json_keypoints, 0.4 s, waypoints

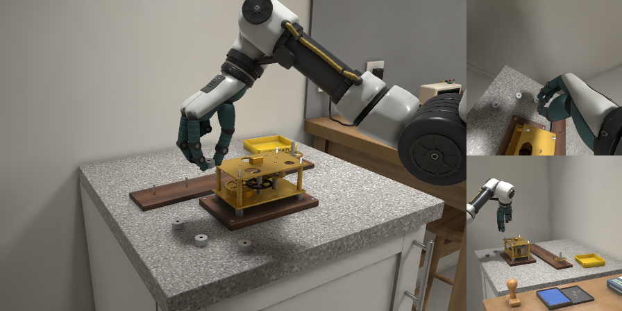R 540 -241 999, 0 0 -100, 60 80 0, 11, tips 14 33 124, 25 60 126, 6 59 125, -10 43 56, -22 42 51. Base. Camera 198 306 1227, 45 -83 -32, -88 -48 0
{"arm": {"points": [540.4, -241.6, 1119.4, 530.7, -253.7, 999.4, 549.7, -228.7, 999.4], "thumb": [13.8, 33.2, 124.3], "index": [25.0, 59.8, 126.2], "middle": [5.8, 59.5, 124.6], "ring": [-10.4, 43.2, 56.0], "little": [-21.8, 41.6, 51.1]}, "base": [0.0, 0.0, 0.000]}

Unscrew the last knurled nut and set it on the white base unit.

{"arm": {"points": [569.4, -198.3, 1113.0, 560.3, -202.2, 993.0, 578.3, -193.5, 993.0], "thumb": [15.8, 44.2, 121.3], "index": [22.3, 52.5, 124.1], "middle": [5.9, 57.0, 124.5], "ring": [-10.7, 43.5, 55.9], "little": [-21.1, 41.0, 51.6]}, "base": [0.0, -0.1, 0.000]}
